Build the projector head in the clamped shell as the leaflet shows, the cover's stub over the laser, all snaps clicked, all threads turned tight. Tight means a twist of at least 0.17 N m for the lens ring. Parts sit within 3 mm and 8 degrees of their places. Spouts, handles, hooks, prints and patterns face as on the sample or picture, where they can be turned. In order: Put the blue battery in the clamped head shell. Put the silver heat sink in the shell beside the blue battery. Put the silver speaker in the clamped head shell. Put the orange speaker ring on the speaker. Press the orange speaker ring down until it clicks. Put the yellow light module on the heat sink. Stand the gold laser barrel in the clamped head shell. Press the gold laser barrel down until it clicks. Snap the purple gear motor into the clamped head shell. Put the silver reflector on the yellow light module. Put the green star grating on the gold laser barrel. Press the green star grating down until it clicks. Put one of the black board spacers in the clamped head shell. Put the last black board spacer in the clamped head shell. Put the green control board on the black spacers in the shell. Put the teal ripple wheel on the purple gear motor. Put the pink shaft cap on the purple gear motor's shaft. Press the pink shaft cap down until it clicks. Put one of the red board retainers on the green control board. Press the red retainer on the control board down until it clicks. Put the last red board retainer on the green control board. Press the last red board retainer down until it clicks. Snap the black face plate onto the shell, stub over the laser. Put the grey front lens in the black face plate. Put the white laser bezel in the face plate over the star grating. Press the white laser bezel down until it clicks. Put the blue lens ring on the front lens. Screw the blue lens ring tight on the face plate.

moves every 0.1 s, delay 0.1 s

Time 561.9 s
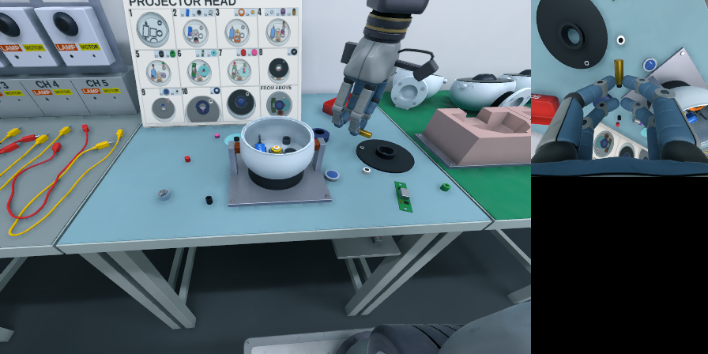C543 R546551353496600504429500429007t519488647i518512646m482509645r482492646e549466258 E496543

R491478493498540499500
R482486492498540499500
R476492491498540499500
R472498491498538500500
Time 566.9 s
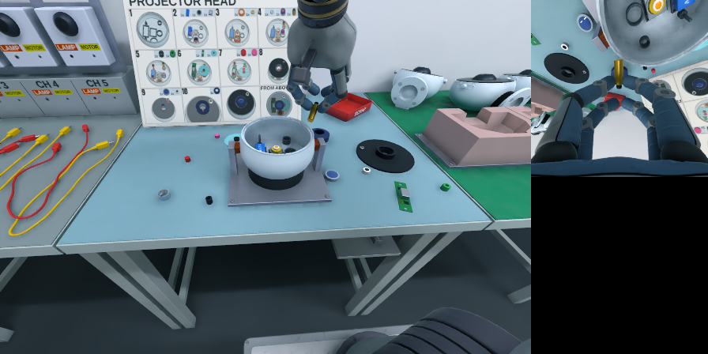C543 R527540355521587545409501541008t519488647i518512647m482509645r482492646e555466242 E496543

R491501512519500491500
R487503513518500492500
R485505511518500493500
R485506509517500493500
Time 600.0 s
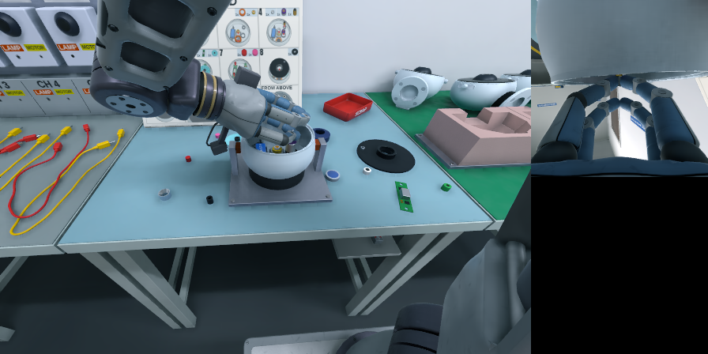C543 R516547341583543535462498592000t518492647i518508646m482507646r482494646e529469270 E496543

R500505500499500501500i500493497
R501504501497500505500
R502503501496500509500
R503503501496500511500
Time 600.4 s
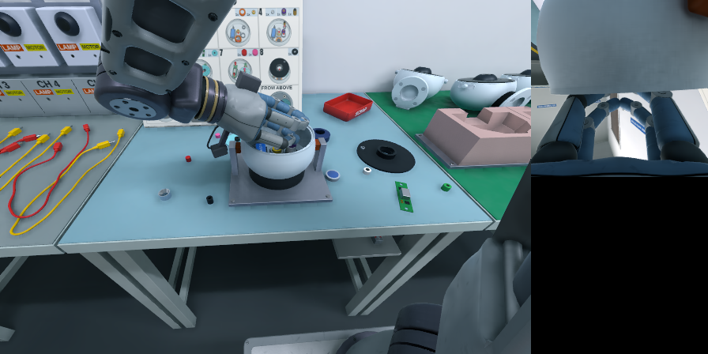C543 R516549341581547534462498593000t518492647i518508646m482506646r482494646e528469271 E496543

R502502500497500509500
R501501500498500505500
hold
hold
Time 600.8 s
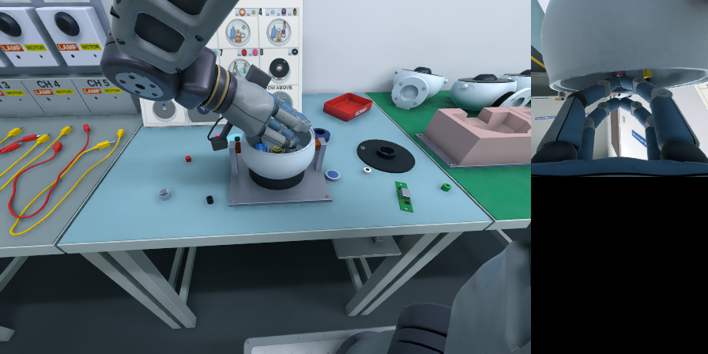C543 R517550342576557532463498593000t518492647i518508646m482506646r482494646e533468268 E496543

hold
Rt500506498i500491497m500494498r500506498
R500501500m500494497
R500503500r500506497
R500505500i500491496
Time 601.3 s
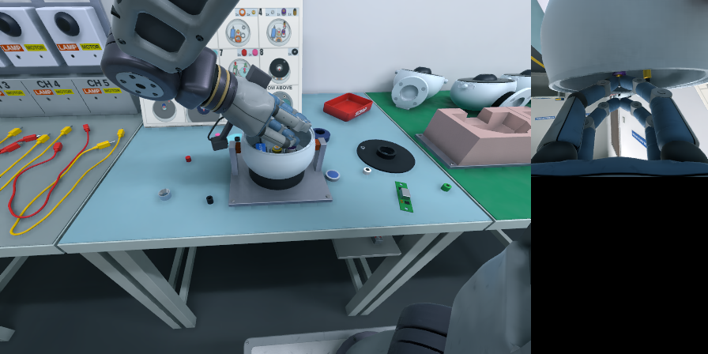C543 R517550342576557532462498593000t518493647i518508647m482506646r482494646e533468268 E496543

R500507500
R500509500
R500511499
R500513499
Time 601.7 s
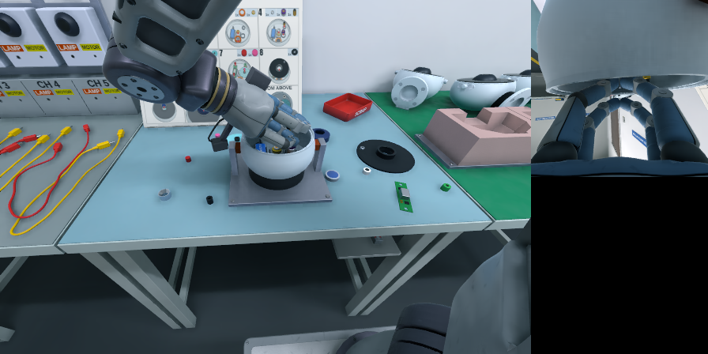C543 R517551342576556532463497593000t518493647i518508646m482506645r482494645e532468269 E496543

R500515499
R500500500499500500500
R499500500
hold
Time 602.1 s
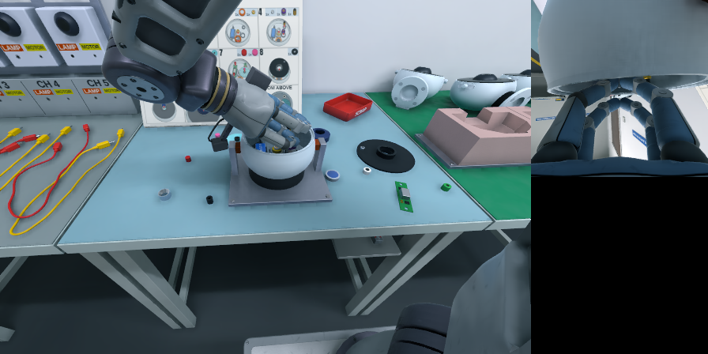C543 R517551342576556533463497593000t518492647i518508646m482506645r482494645e532468268 E496543

hold
hold
hold
R500500500
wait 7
Ri500492497m500494498
R500501500t500503499i500496499m500498499r500502499
Rt500499500i500499500m500501500r500499500
Ri500501500m500501500r500499500
R500501500499499500500t500499500m500502500r500499500
Rt500499500i500502500r500499500
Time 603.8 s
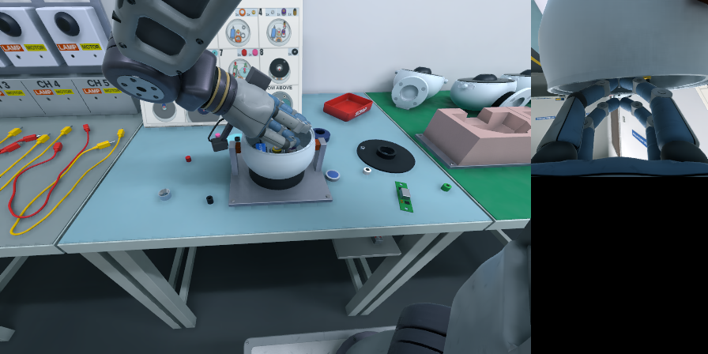C543 R517551342576556532463497593001t518491647i518508646m482508646r482493646e533468268 E496543

R500500500500500500500t500498500i500502500r500498500
R500496500t500495500i500506500m500504500r500495500
R500490499i500506500
R500484499i500504501m500504501r500496501
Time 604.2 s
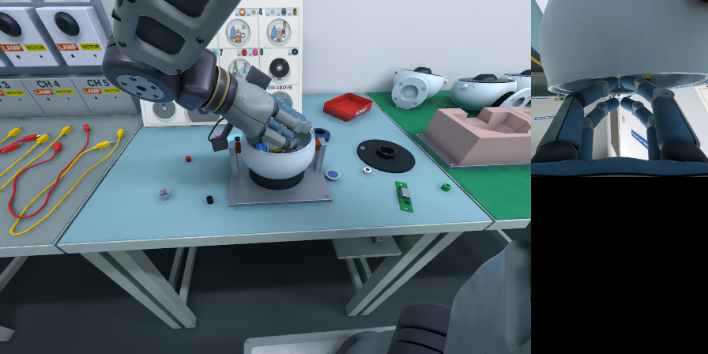C543 R517550342576556532462498593006t518489647i518511646m482509646r482491646e533468268 E496543

R500481500t501499499i500501500m500503501
R500486500r500498501
R500494500i500499500
hold
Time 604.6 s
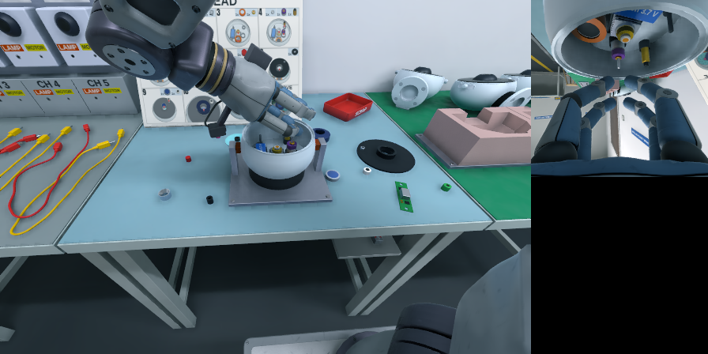C543 R517543342576556532462498593013t518486647i518514646m482513646r482487646e535467266 E496543

hold
hold
R496498499499501502500t500496500i500504500m500504500r500496500
R489495497498502503500t500493500i500507500m500508500r500492500
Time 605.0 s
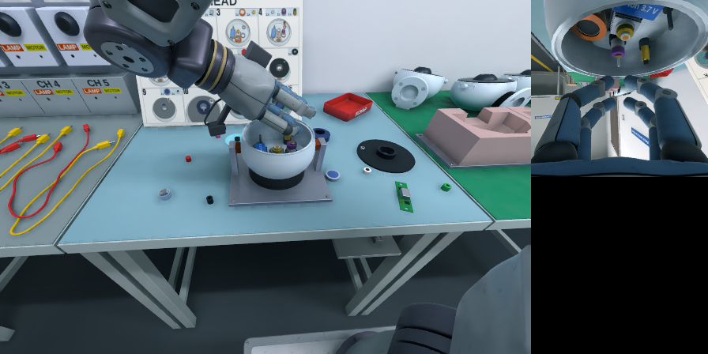C543 R517543341576557532462498593012t519486646i518514647m482514646r482486647e535467266 E496543

R479492494498504506500t500490500i500510500m500511500r500489500
R470490492497506509500t500489500i500512500m500512500r500488500
R462492490496507510500t500489500i500512500m500512500r500488500
R458497489496507511500i500509500
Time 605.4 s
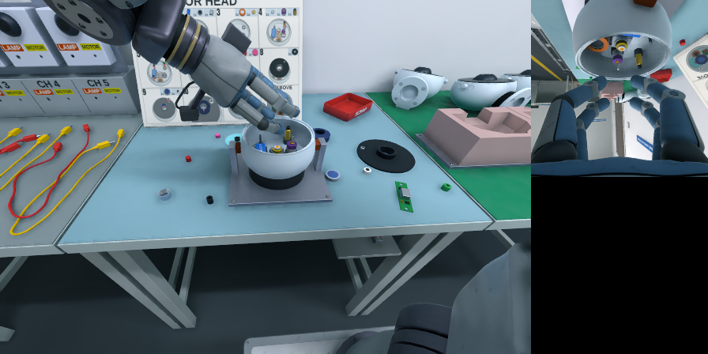C543 R506540338571566525469498595035t519474646i518525647m482525646r482475647e533468267 E496543

R459504489496508513500
R463511489496509515500
R462518489496510516500
R460523488497510516500
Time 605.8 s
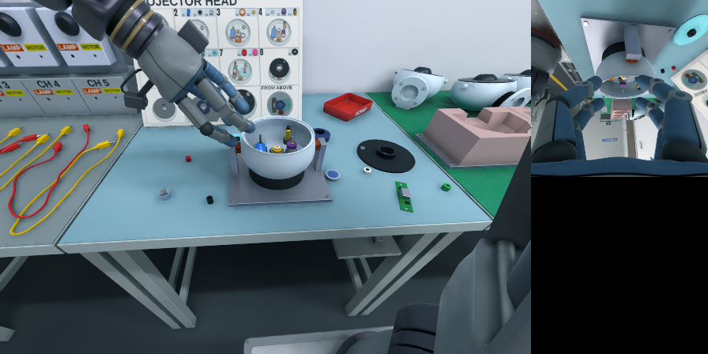C543 R486544332557581510484499599047t519468646i518532647m482532647r482468647e525470272 E496543

R459527487498509516500
R459528487498508516500
R461526488498508515500
R464524489499508514500
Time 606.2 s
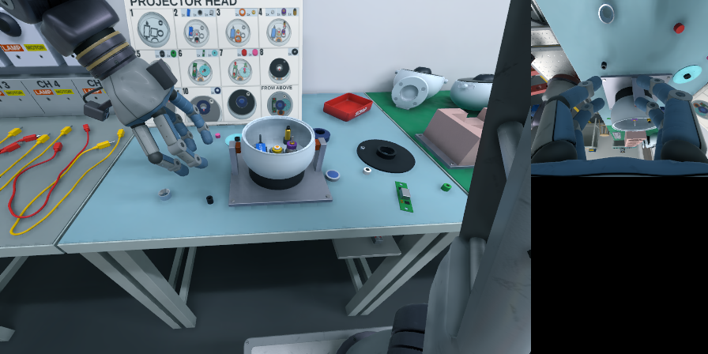C543 R470555327541591502495500600048t519468646i518532647m482532647r482468647e521471274 E496543

R471520491500507511500
R480514493500505508500
R490508497500502505500
R497503499
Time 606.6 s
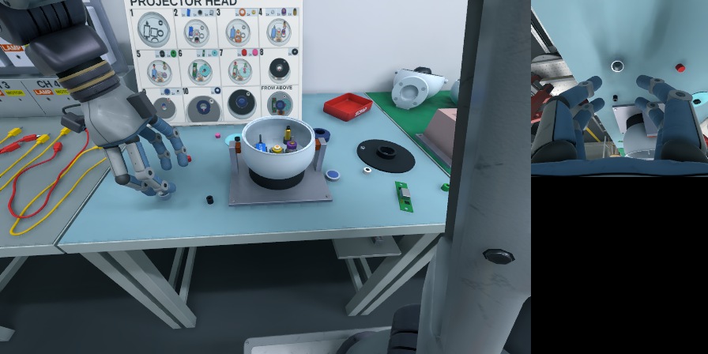C543 R458562323527596499504500600048t519468646i518532647m482532647r482468647e518472275 E496543

hold
R500500500
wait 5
R500503500t500503500i500496500m500497500r500504500
R500507500t500507500i500493500m500493500r500507500
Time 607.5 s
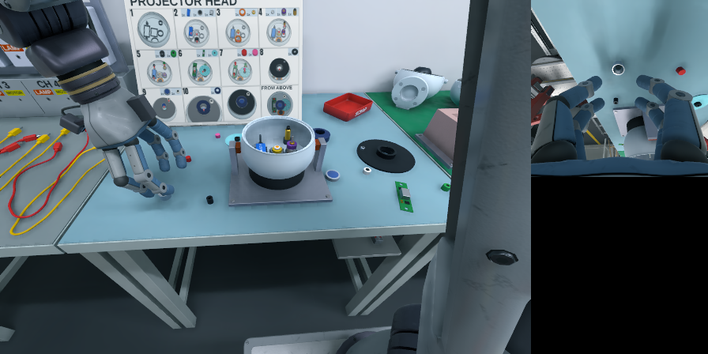C543 R458563323526596499504500600048t519468646i518532647m482532647r482468647e518472275 E496543

R500512499t500510500i500490500m500490500r500510500
R500516499t500505500i500495500m500495500r500505500
R500516500t500504500i500495500m500495500r500505500
R500513500t500503499i500494498m500495498r500506498
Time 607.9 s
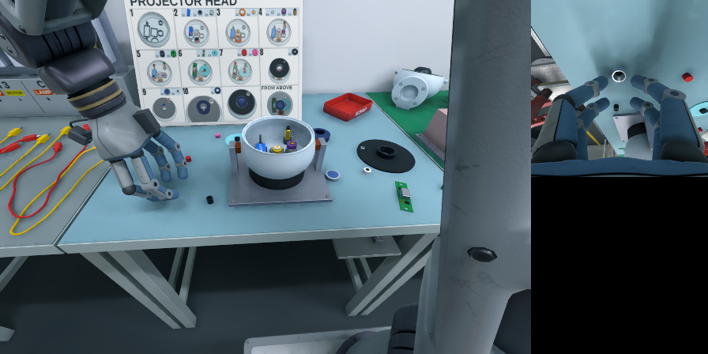C543 R458569323526596499504500600030t519477646i518523647m482524647r482477647e516473276 E496543

R500508500t500511497i500484495m500484495r500516495
R500504500t499500500i500499500m500499500r500501500
Rt500505499i500492498m500492498r500508498
R500501500t500496502i500506503m500507503r500493503
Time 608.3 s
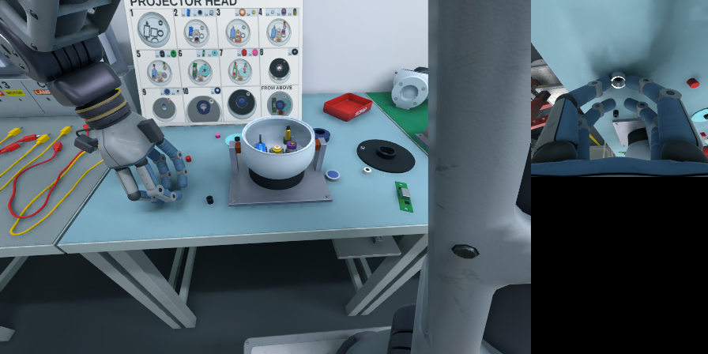C543 R458572323526596499504500600019t518481646i518517645m482516645r482484645e515473276 E496543

Ri500505502
Ri500507502
Rt500501500i500499500m500500501r500501501
Rt500506500i500495500m500495500r500505500
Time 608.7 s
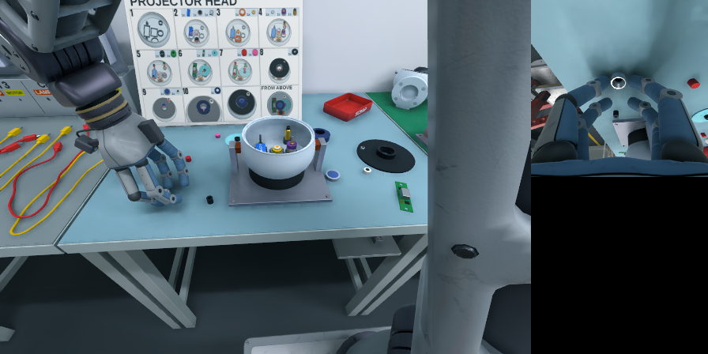C543 R458572323526596499504500600025t519479647i518520647m482520647r482480647e515474276 E496543

hold
Rt500503500i500498500m500498500r500501500
Rt500503498i500494498m500495498r500506498
Rt500504498i500492497m500494498r500507498
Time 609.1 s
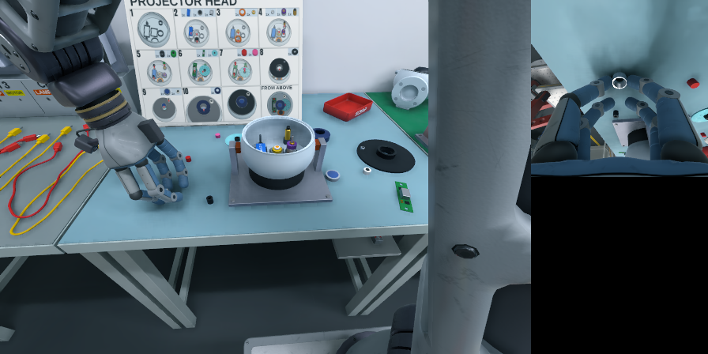C543 R458572323526596499504500600018t519483647i518518647m482516647r482484647e515473276 E496543

Rt500505498i500491497m500493498r500508498
Rt500504499i500494498m500497499r500503499
hold
R500499500m500501500
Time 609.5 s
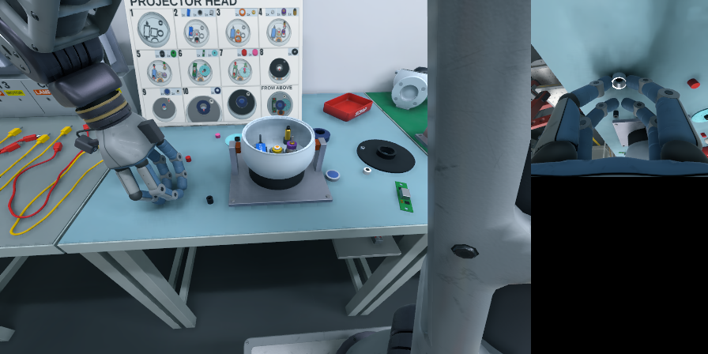C543 R458572323526596499504500600017t519484646i518516646m482510645r482491645e515473276 E496543

R500494500
R501487500
R503482501
R507479502500499500500
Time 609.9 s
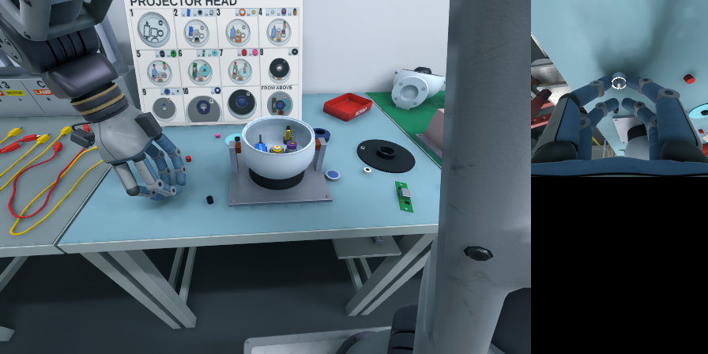C543 R458567323526596499504500600017t519484647i518516646m482511645r482491645e517473275 E496543

R510477504500494500500
R513476506500488500500
R520470509500484500500
R527464511500482500500
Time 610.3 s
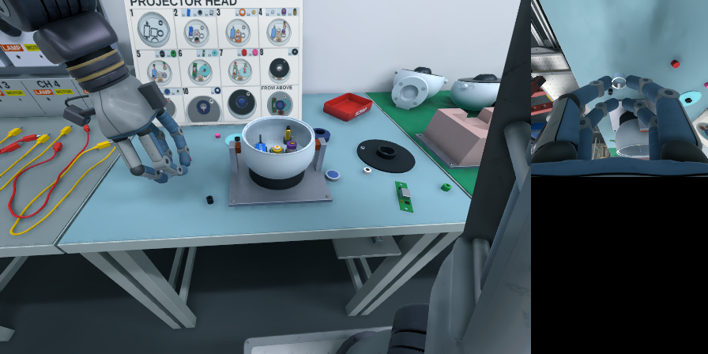C543 R463558325526597502492500600017t519484647i518516646m482511645r482491645e522471273 E496543

R534464513500480499500
R539470515500479499500
R544479517500478499500
R547487518500478500500
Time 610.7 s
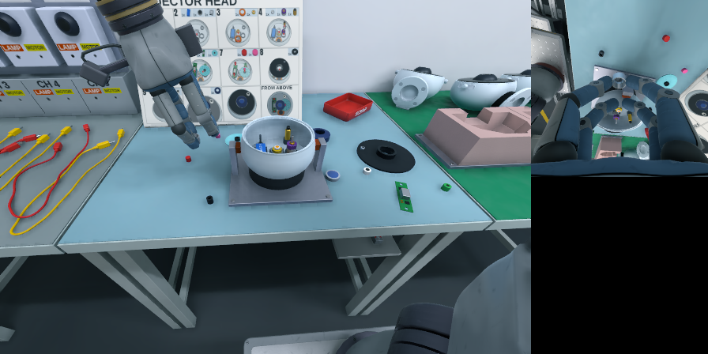C543 R478543332524597509462500593017t519484647i518516646m482511645r482491645e534467266 E496543

R549495518500478500500
R548499517500479499500
R542502515500481499500
R534504513500483499500
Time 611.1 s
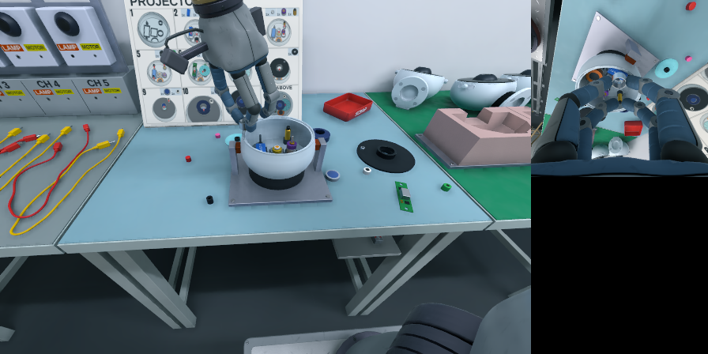C543 R501541341519597516432501574017t519484647i518516646m482511645r482491645e548466256 E496543

R526505509501488500500t500505498i500494498m500499500r500501500
R518507506501493500500r500500501
R512513504i500495498m500500501r500499500
R507519503t500504499i500495499r500499500
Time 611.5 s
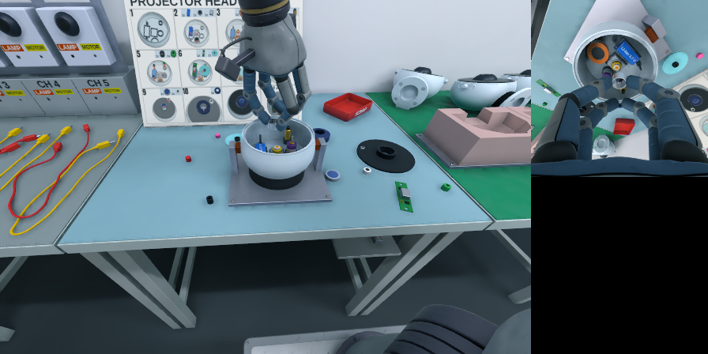C543 R509544344516597519424500565016t519484646i518516646m482510645r482491645e550466253 E496543

R503521501
R501520500
R500513500
hold
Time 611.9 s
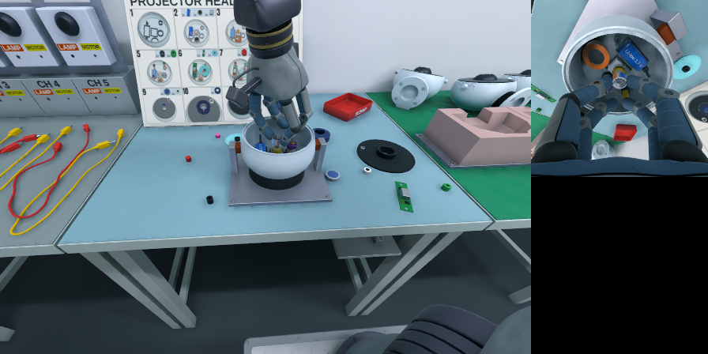C543 R511553344517597519424500565017t519484647i518517647m482511646r482490645e549465254 E496543

R500501500
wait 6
R500501500
R500503499
R500504499
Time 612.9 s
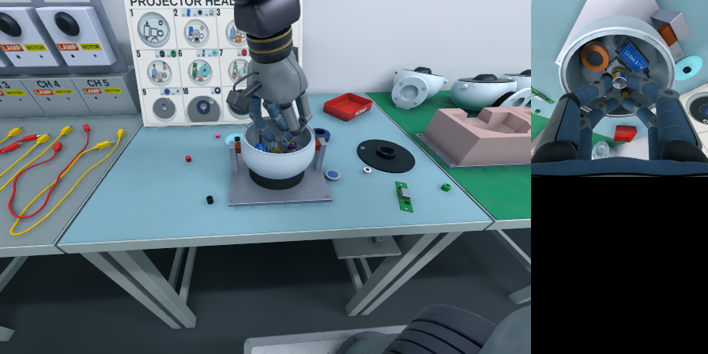C543 R511554344517597519424500565017t519484647i518517647m482511646r482490645e549465255 E496543

R500505499
R500504500
hold
R500500500
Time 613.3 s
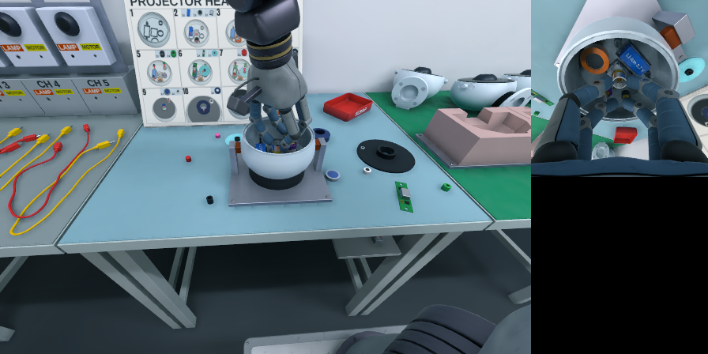C543 R511555344517597519424500565017t518484647i518517647m482511646r482490645e549466255 E496543

hold
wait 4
Rt500502499i500496498
R500500500500499500500t500501500i500499500
Rt500499500i500501500
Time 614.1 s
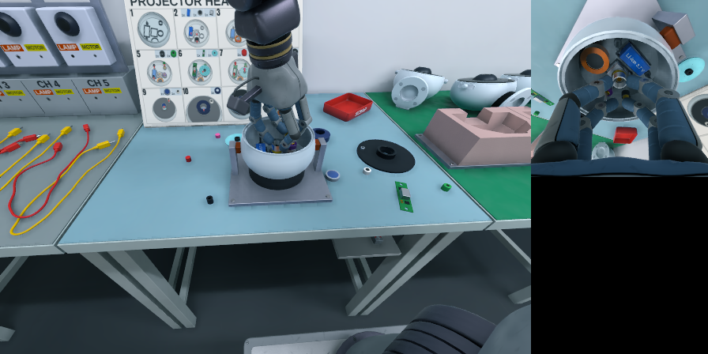C543 R511555344517597519424500565017t518484647i518517647m482511646r482490645e549465255 E496543

Rm500501500r500499500
Rt500499500i500501500m500502500r500498500
Rt500499500i500501500
Rt500497500i500504500m500504500r500496500
Rt500497500i500503500
R500497500t500498500i500501500m500505501r500494501
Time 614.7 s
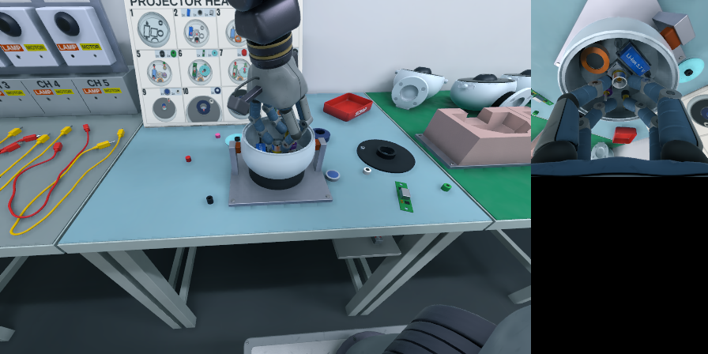C543 R511555344517597519423500564024t518481647i518521647m482514646r482487645e549465255 E496543

R500493500m500505501r500495502
R500487500r500495502
R500484500r500497501
R500483500r500498500
